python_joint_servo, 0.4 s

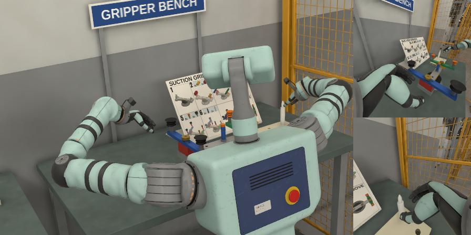R joints 83 89 -95 58 -98 25 -97, 631 -664 137, 66 23 -71, 32 -95 -1, 36, tips 13 15 105, 17 64 106, 3 63 105. L joints 81 56 -48 92 127 -65 53, 546 41 232, -37 -63 -68, -87 49 2, 42, tips 13 -12 104, 18 -66 105, 4 -67 105. Torso joints 204. Base. Camera -849 682 845, 83 -44 -36, -49 -87 -7
right.servo_j([1.449, 1.556, -1.653, 1.010, -1.702, 0.434, -1.701])
right.gripper.move(0.036)
right.move_thumb(0.013, 0.015, 0.105)
right.move_index(0.017, 0.064, 0.106)
right.move_middle(0.003, 0.063, 0.105)
left.servo_j([1.408, 0.972, -0.830, 1.606, 2.213, -1.129, 0.925])
left.gripper.move(0.042)
left.move_thumb(0.013, -0.012, 0.104)
left.move_index(0.018, -0.066, 0.105)
left.move_middle(0.004, -0.067, 0.105)
torso.move(0.204)
base.move(0.000, 0.000, 0.000)

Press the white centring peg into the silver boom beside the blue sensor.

right.servo_j([1.353, 1.453, -1.629, 0.840, -1.617, 0.373, -1.724])
right.move_index(0.017, 0.063, 0.106)
left.servo_j([1.407, 0.973, -0.829, 1.608, 2.214, -1.129, 0.924])
left.gripper.move(0.041)
